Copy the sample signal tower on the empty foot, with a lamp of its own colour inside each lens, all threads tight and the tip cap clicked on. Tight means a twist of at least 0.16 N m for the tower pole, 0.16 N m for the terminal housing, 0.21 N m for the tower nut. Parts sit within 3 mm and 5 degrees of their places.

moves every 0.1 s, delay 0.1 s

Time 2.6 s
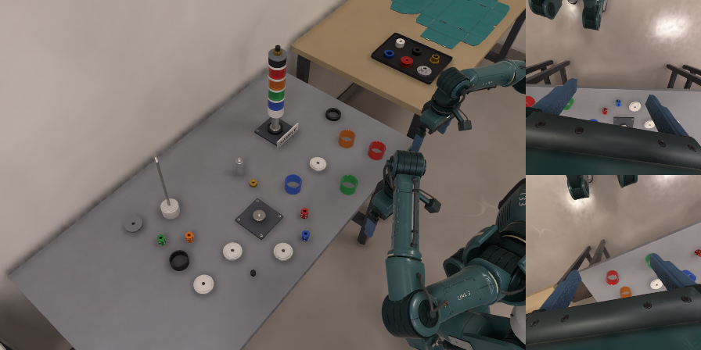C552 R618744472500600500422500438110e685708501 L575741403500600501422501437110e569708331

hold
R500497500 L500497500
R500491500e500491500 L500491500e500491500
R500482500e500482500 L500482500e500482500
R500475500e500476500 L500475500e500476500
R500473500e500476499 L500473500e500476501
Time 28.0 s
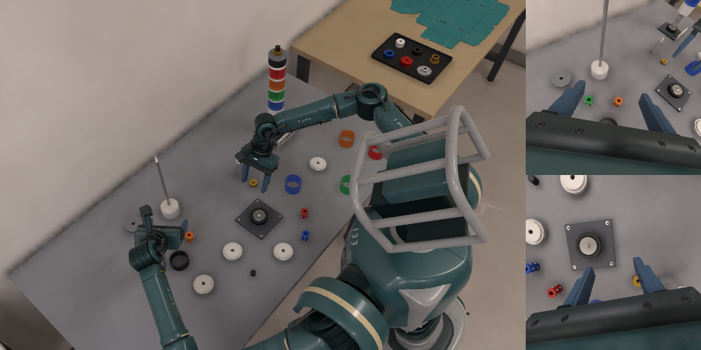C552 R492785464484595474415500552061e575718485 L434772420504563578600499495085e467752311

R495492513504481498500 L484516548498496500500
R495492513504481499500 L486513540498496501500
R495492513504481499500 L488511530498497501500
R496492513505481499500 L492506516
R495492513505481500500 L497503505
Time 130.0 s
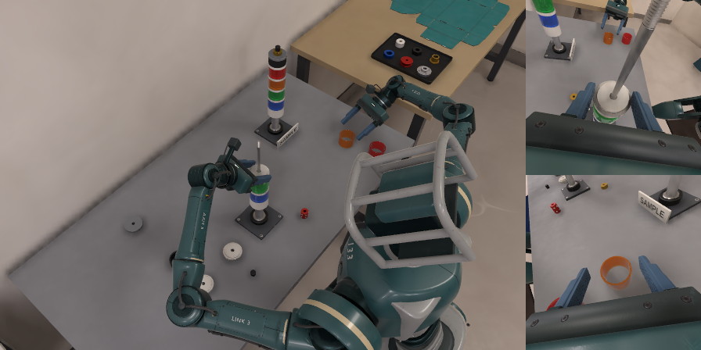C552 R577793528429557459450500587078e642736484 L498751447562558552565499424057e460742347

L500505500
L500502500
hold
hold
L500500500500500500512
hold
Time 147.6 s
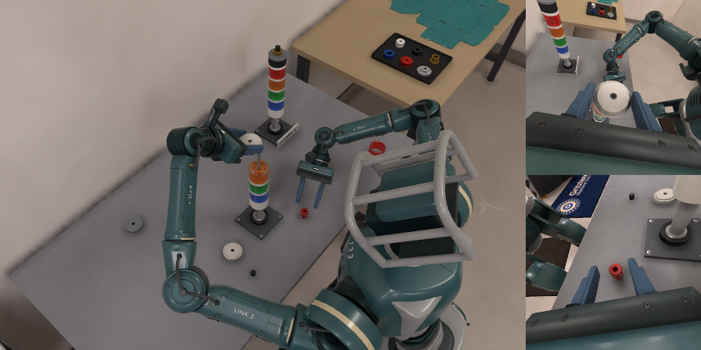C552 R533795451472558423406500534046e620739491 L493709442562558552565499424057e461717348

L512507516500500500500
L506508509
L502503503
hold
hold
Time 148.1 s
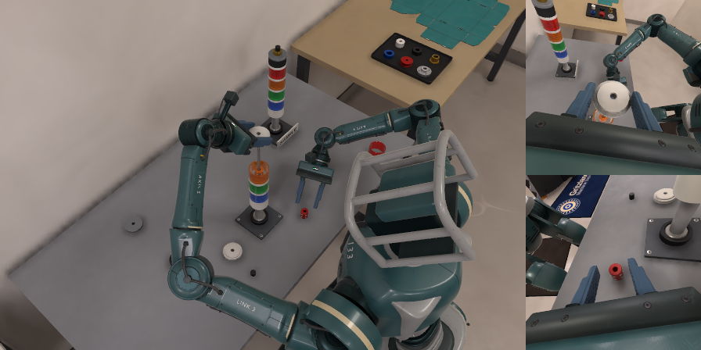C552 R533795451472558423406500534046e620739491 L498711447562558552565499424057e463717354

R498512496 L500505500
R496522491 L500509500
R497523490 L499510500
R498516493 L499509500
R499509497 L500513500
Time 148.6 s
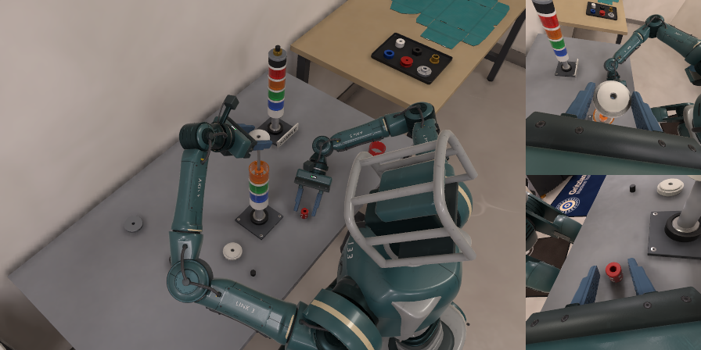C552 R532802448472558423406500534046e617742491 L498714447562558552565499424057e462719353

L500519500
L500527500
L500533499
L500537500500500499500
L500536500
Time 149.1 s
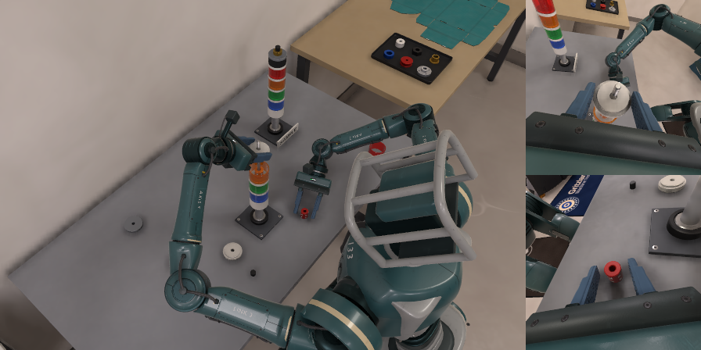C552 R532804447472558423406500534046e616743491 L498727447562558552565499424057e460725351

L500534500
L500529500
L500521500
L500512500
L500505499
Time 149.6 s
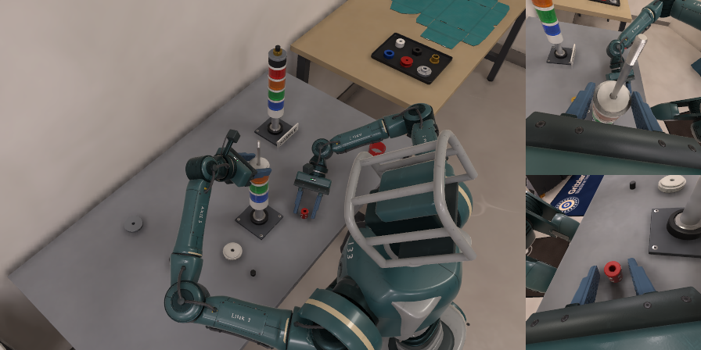C552 R532804447472558423406500534046e616743491 L498742447563557552565499424057e459735348

hold
hold
hold
R500500500500500500472 L500500500500500500512
hold
hold
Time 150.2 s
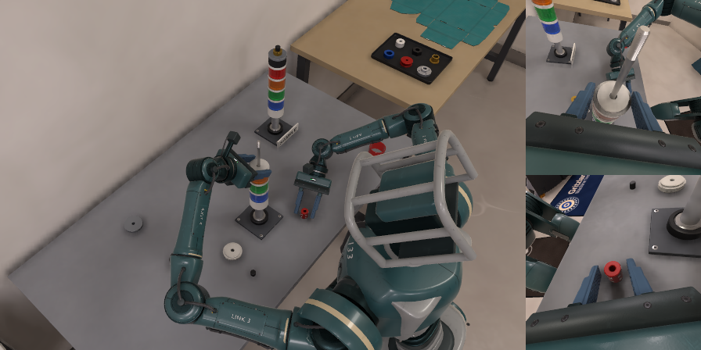C552 R532804447472558423406500534037e616743491 L498743447563558552565499424061e459735347

hold
hold
hold
R499492500500500500493 L495500496
R498479500 L485499488
R495464501 L479500482
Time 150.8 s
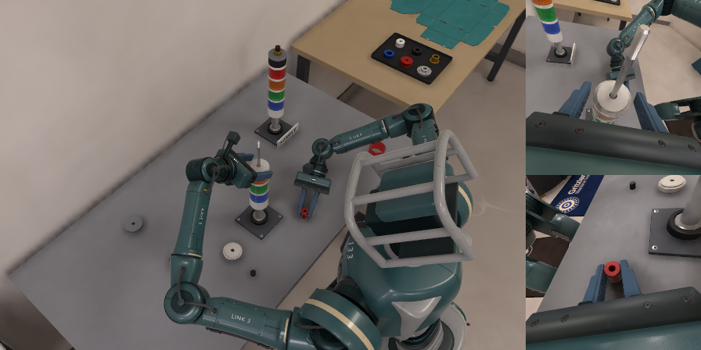C552 R532804447472558423406500534023e617742491 L498743447563558552565499424069e459736347

R491452501e501480502 L479504481500501500500
R488446501 L482515481500502500500e497508482
R486445501 L483529480500503500500e498514478
R485445501 L486541479500503500500e499519477
R484445502 L488547479500504500500e501523478
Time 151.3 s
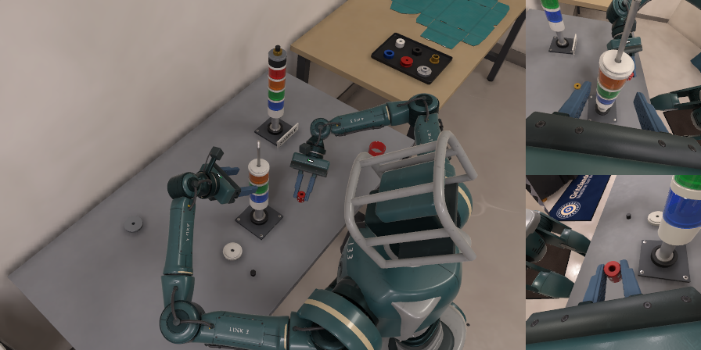C552 R528782447472558423406500534023e616733492 L488747438564557552563499423069e457739337

R485445502 L488548480500504500511e502522481
R485445502 L488549480499505500500e503520483
R485445501 L489550480499505501500
R484445501500499500500 L489549480500504501500
R484445501 L489549480500504500500
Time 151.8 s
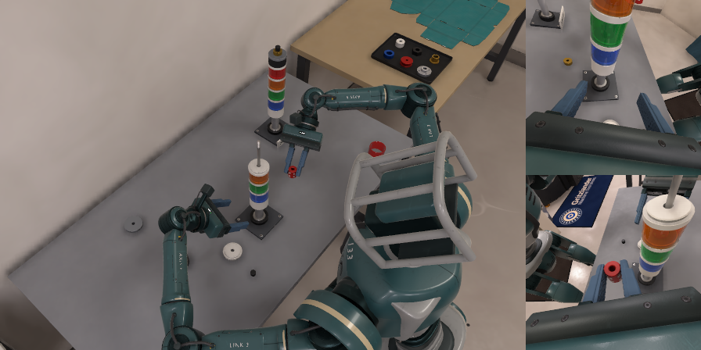C552 R519750449472558423406500534023e609723492 L481774425568558546556499417080e459751327

R484446501e479477495 L488549480500504500500
R483446501e478475493 L490544482500504500500
R480447499e474474490 L492535485499503500500
R476452496e470477488 L495523490499502500500
R472459493e467478485 L497510496
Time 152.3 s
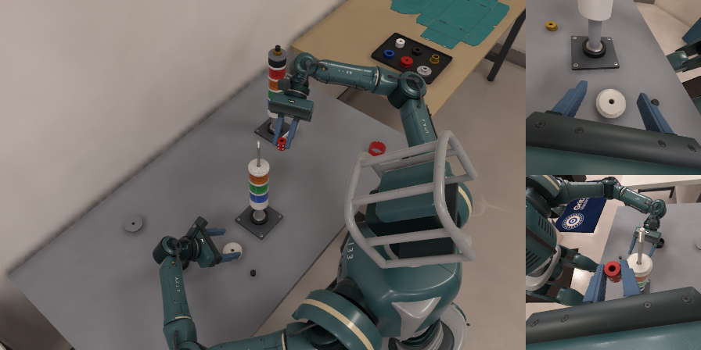C552 R510721449473558423406500534023e597710488 L476798415571557541551499414080e461759322

R471472490
R473487489500501500500
R480496491
hold
R498500499 L501500500
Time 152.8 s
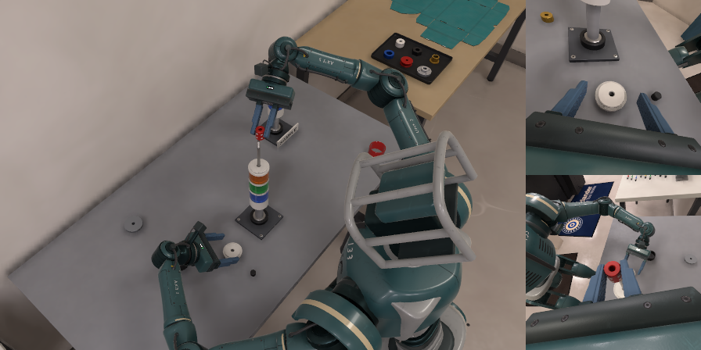C552 R497708445473558423406500534023e582703482 L476800414571557540550498413080e462760322

hold
hold
R501506500
R501510501
R500511501
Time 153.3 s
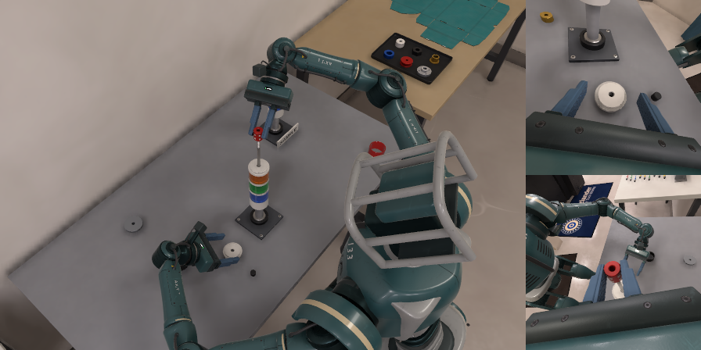C552 R496709444472558423406500534023e582703482 L476800414571557540550498413080e462760322

R500510500
R500517500
R500525500
R500533500
R500537500
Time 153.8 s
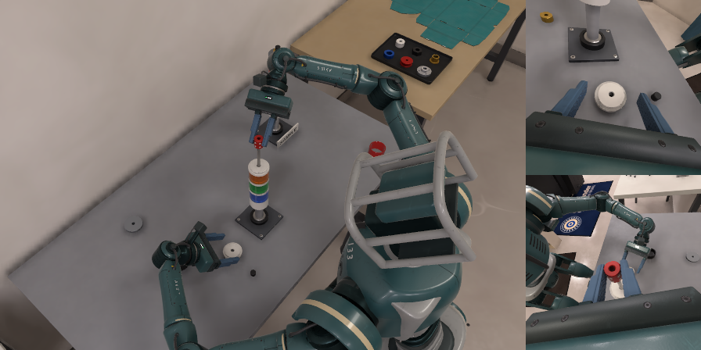C552 R496716444472558423406500534023e583708484 L476800414571557540550498413080e462760322

R500537501e507514506
R500534500
R500524500
R500514500
R500505500
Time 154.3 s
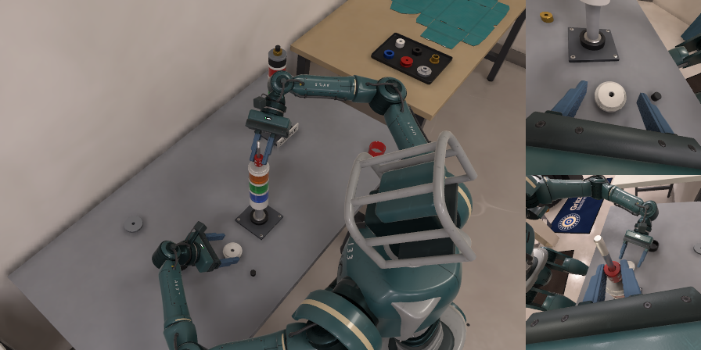C552 R496735444472558423406500534023e586715487 L476800414571557540550498413080e462760322

hold
hold
R500500500500500500512
hold
hold
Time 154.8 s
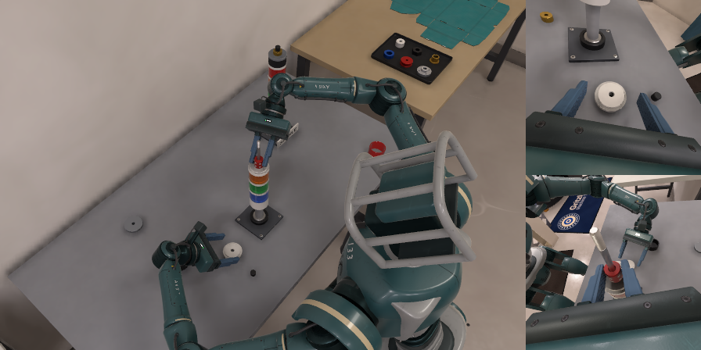C552 R496736444472558423406500534030e586716487 L476800414571557540550498413080e462760322

hold
R503500507
R507499519
R513500529500501500500
R518503530500502500500
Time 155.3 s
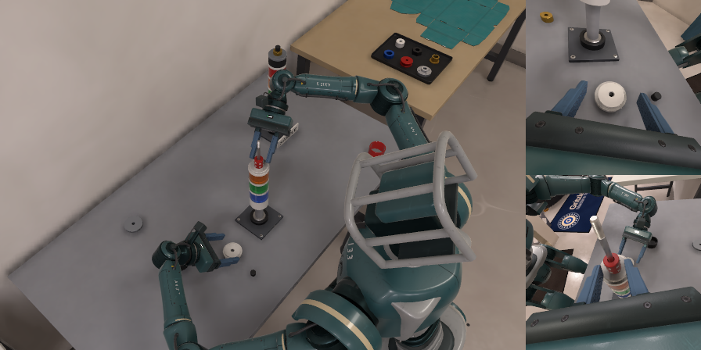C552 R498736449472558423406500534035e587716488 L476800414571557540550498413080e462760322

R526510529500505500507
R535517527500508500500e547507508
R541522527500510500500
R543524526500510500500
R543526525500511500507
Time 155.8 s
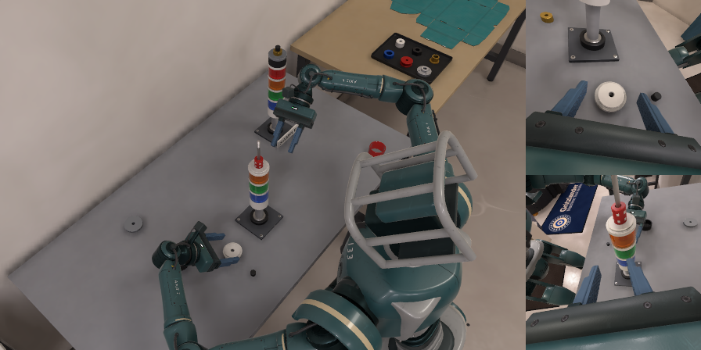C552 R515743464462558428411500546042e606720491 L476800414571557540550498413080e462760322

R544525525500511500500
R544525525500510500500
R543525525500510500500
R543525525500511499508
R544525525500511499500
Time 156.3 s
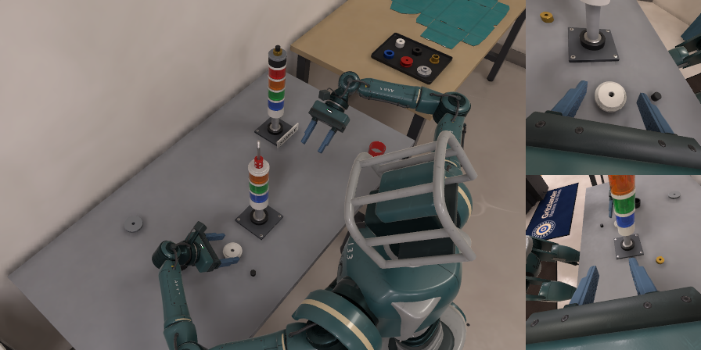C552 R538757478448557437422499563053e634729487 L476800414571557540550498413080e462760322

R544526525500510500500
R543525525500510500500
R543525525500511499507
R544525525500511499500
R544525525500511500507
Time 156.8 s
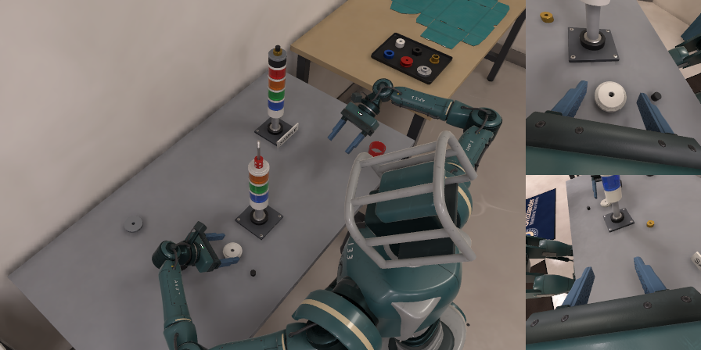C552 R559769489438557447435500576064e655733476 L476800414571557540550498413080e462760322

R544525526500511500500e521505480 Le500500500
R544525526500511500500e517507482
R544525526500510500500
R544526525500510499507
R544526525500511499500
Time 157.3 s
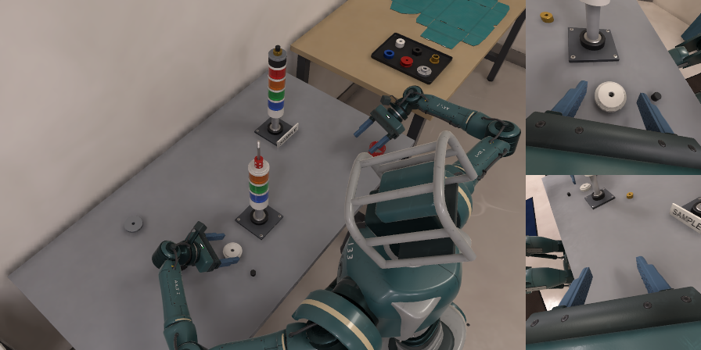C552 R585784504428557461453500588075e666735466 L476800414571557540550498413080e462760322

R540523523500510500500
R533518520501508500500
R521512513501505499500
R510506506500503499500
hold
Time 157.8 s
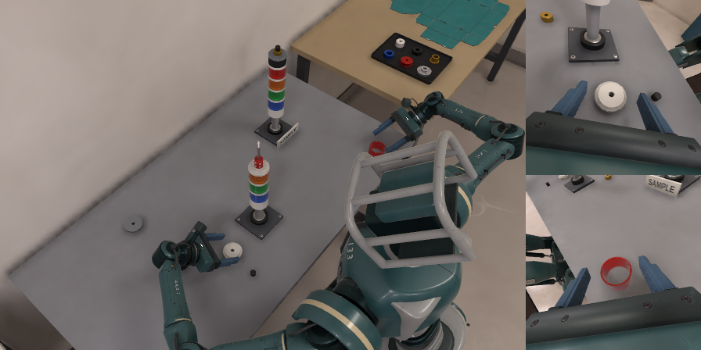C552 R601793514423558472465500594078e668735463 L476800414571557540550498413080e462760322

hold
hold
R496507499
R494515498
R492520497
R493520497
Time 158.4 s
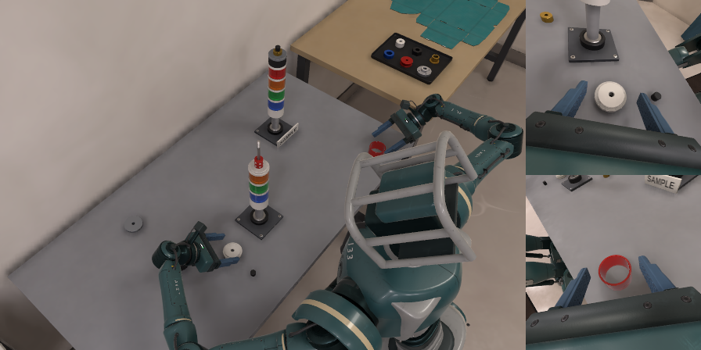C552 R601795514423558473466500594078e667735464 L476800414571557540550498413080e462760322

R494515498
R496510499
hold
hold
R500500500
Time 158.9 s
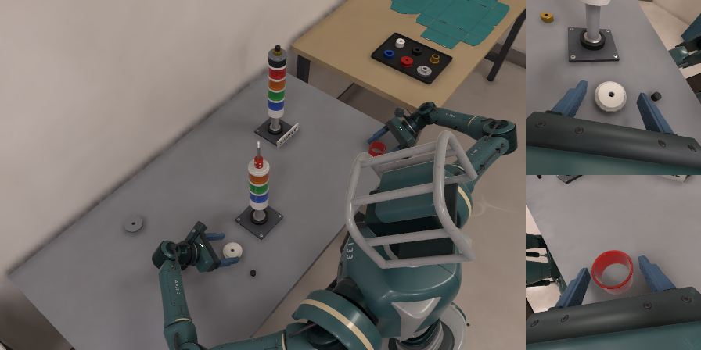C552 R598803513423558472466500594078e665735467 L476800414571557540550498413080e462760322

R500500500500500500472
hold
hold
hold
hold
hold
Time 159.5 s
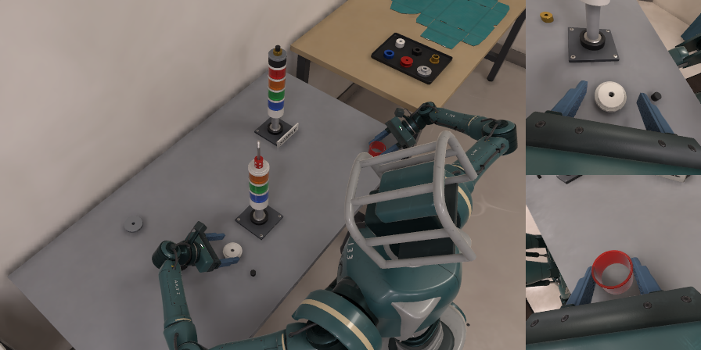C552 R598803513423558472466500594055e665735467 L476800414571557540550498413080e462760322

R499493499
R497481497500500500493
R492469492500502500504e514502483
R483461486500504500500
R476457480500505500500
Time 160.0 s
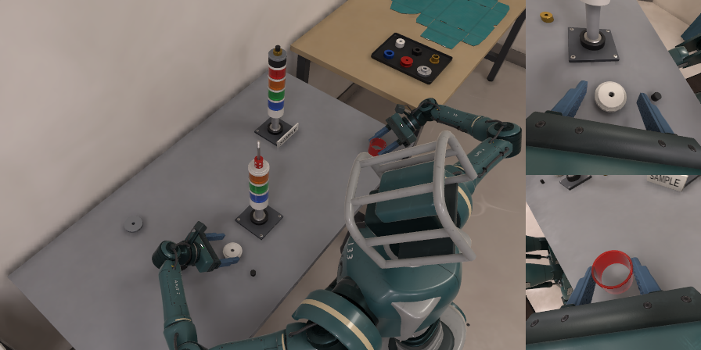C552 R596796511423558473467500594055e668735463 L476800414571557540550498413080e462760322

R472457476500505500500
R470459475500505501500
R468460474
R467462474499502501500
R466463474e498499503
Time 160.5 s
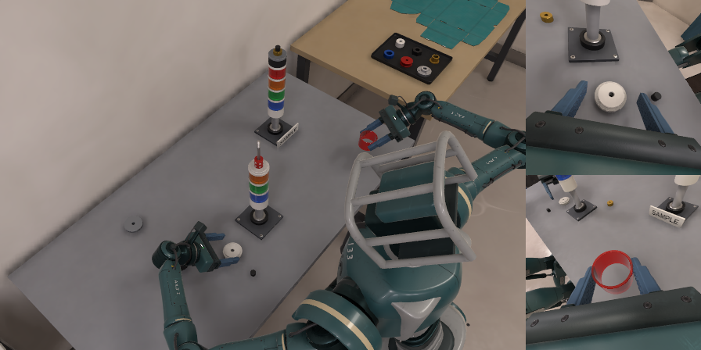C552 R582774499421558480475499597055e675733454 L476800414571557540550498413080e462760322

R465463475500499500500e494502510
R465463475500497500500
R464465474500496500500
R462466474500495501500
R461467474500494501500
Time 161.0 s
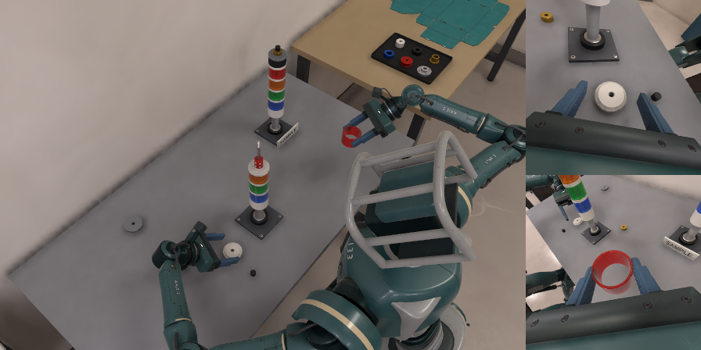C552 R563755486422558478473500596055e671732460 L476800414571558540550498413080e462760322

R461467474499493501500
R461467475499492500500
R461467475500492500500
R461468474500492500500
R461468474500492501500
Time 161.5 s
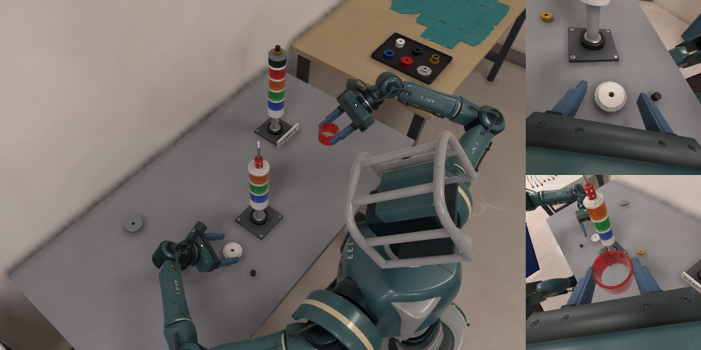C552 R542737472425558468461500592055e653730478 L476800414571558540550498413080e462760322

R461468475500492501500e449487524
R461467475500492501500e448481519
R460467474500492500500e446480515
R461468474500492500500
R460469475500492501500
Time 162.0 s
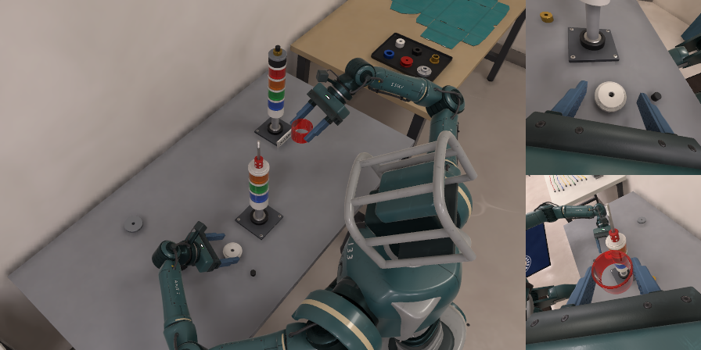C552 R523721460430558458449500586055e626723490 L476800414571558540550498413080e462760322

R460470475500491501500
R462475477500489501500
R467482482500489501500
R473492488499489500500
R480504493500489500500
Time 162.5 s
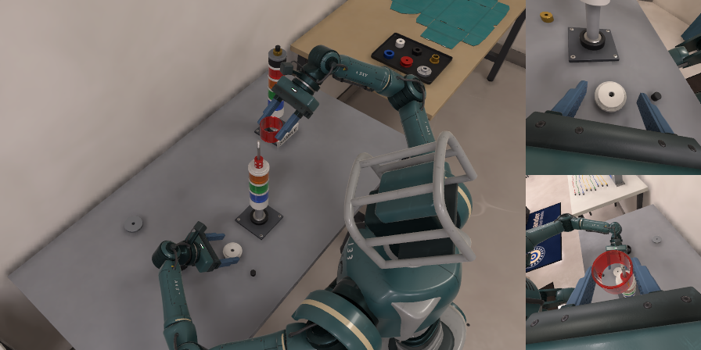C552 R501706446439558445433500574055e597714489 L476800414571558540550498413080e462760322

R487518497500491500500
R494530499500495501500
R498539501500498500500e506517505
R500544501
R500542500
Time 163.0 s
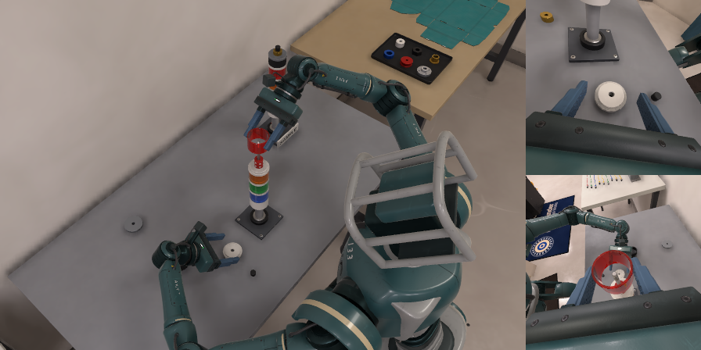C552 R495717444447558438424500565055e590720489 L476800414571558540550498413080e462760322

R500537500
R500525500
R501511500
hold
R500500500
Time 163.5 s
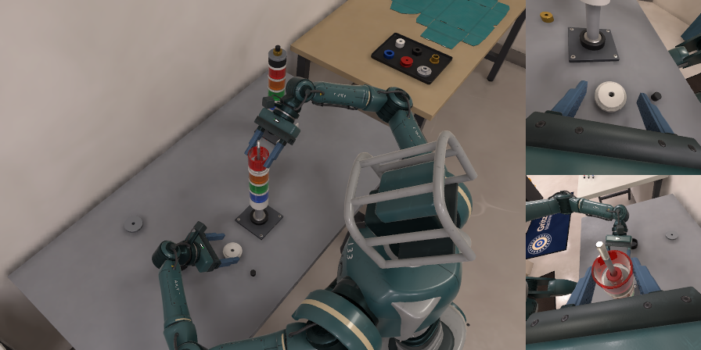C552 R495732444447558438424500565055e594727491 L476800414571557540550498413080e462760322

hold
R500502500 L502504501
R500506500 L506513504
R500509500 L508517505
R500508500 L507515504
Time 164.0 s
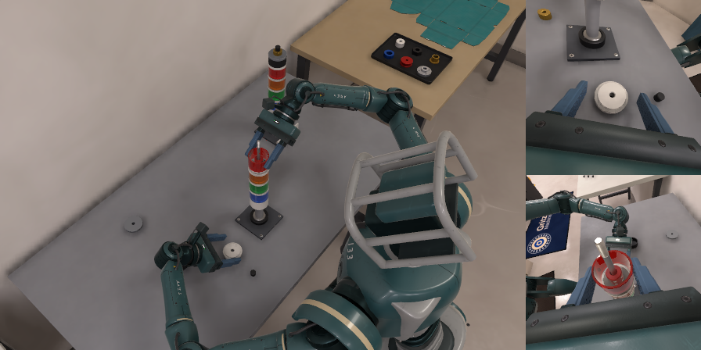C552 R495734444447558438424500565055e594728491 L477804415571557540550498413080e462761322

R501505500 L504509502
L502505501
hold
L500500500
hold
R500500500500500500512 L500500500500500500472
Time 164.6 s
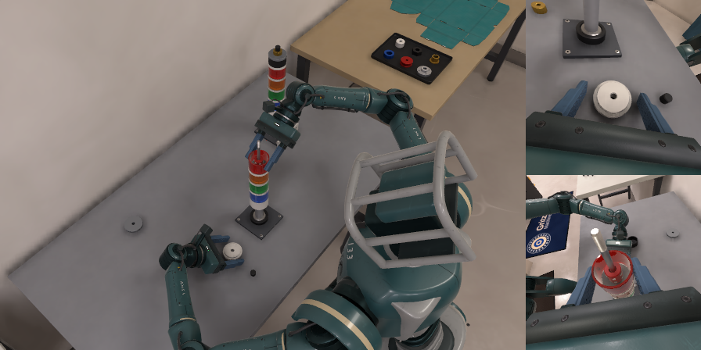C552 R495736444447558438424500565055e594729491 L479807416571557540550498413080e463763323

L500500500
hold
hold
hold
hold
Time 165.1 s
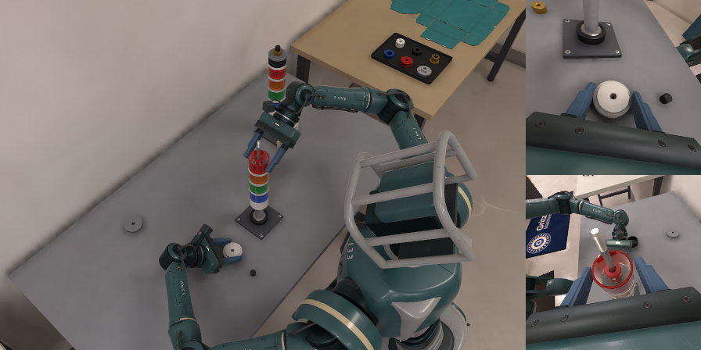C552 R495736444447558438424500565067e594729491 L479807416571557540550498413057e463763323

R504499505 L500493500
R512498515 L500480501500500500493
R520499527 L501465503500499501504
R522502536500501500500 L503453506500498501500
R519504537500502500511 L505447508501498500500
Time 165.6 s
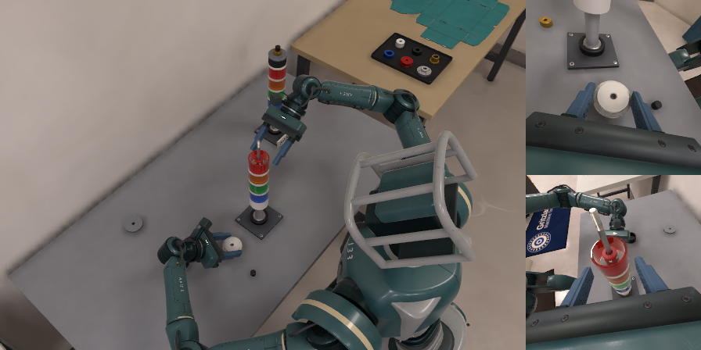C552 R501736452447558438424500565067e599730492 L479797417570558541551499414057e462760323

R514506534500503500500 L506446509500498499500
R509505523 L506446509500497499500e493477505
R504503511e506498500 L506446510500497500500e496484502
L506446510500497500500e495477508
L506447510500498500500
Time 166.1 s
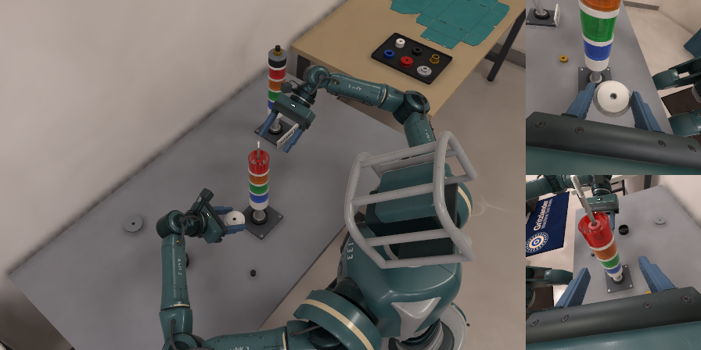C552 R507738464445557439426500567078e607732492 L481771422568558544555499417057e458750324

L506446510500497500500
L506446510501497499500
L506446510501497499500
L506446510500497500500
L507446510500497500500
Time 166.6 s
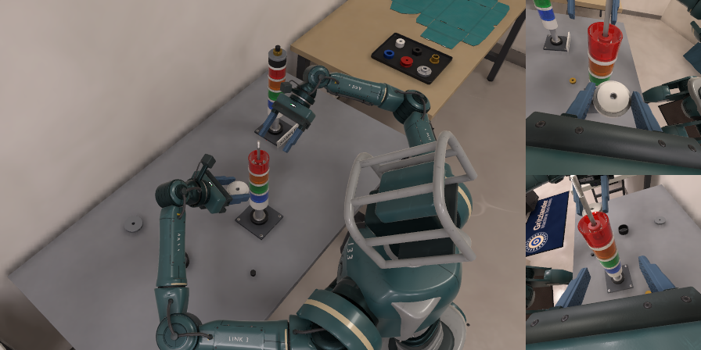C552 R506738464445558439426500567078e607731492 L484742427566557548559499419057e457737331

L508447511500497500500
L510450515500497500500e505468521
L513453519500497500500
L516463523
L518477526501498500500
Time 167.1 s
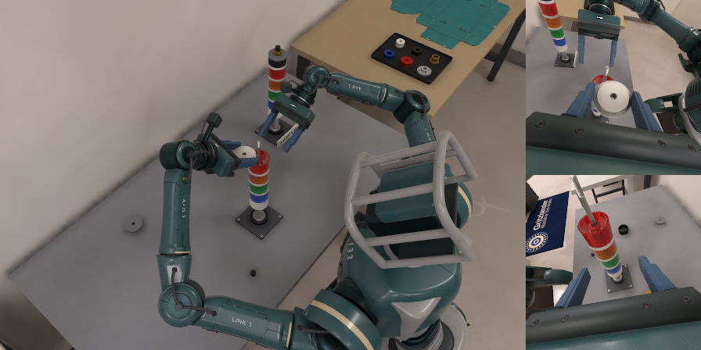C552 R506738464445558439426500567078e607731492 L490713436563558551564499423057e459721342

L518491526
L516502524
L511506517
L505505508
hold
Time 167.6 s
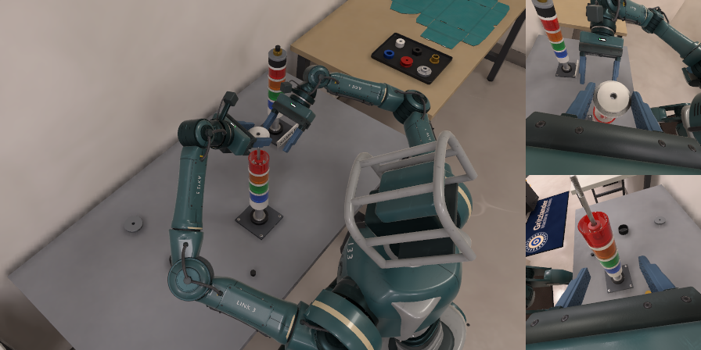C552 R506738465445558439426500567078e607731492 L498711447562558552565499424057e463717353

hold
L500499500
R504501493500499500500 L500502500
R512503481500495500500 L500507500
R521505469500492500500 L500510500
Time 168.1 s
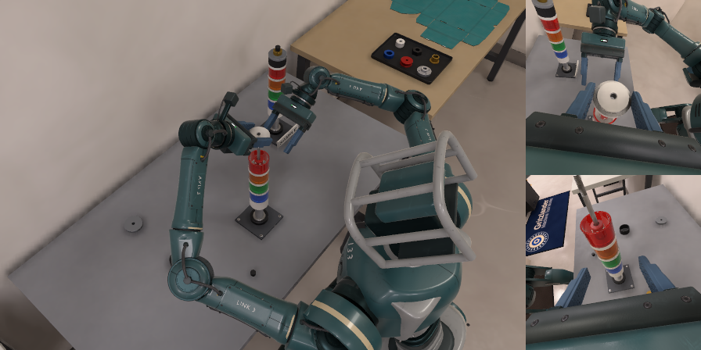C552 R508738463446558439425500566078e608731492 L498712447562558553565499424057e463717354

R529506458500489500500 L500510500
R533507453500488500500 L500514500
R534508451500487500500 L500523500
R534508451500486500500 L500530500
R534508451500486499500e509500500 L500534500
